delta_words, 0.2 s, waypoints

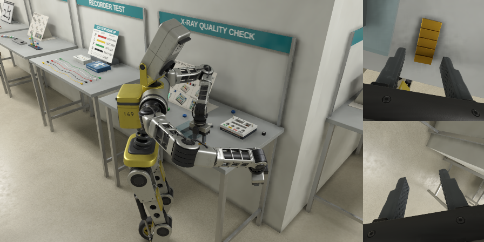R 323 859 1028, 18 85 49, 1 -50 86, 45. L 103 953 1444, 0 100 0, 77 0 -64, 50. Base. Camera 984, 0 49 87, 100 0 0

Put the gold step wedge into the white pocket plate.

R right 0 L down 9 tipaway 0 B500500500
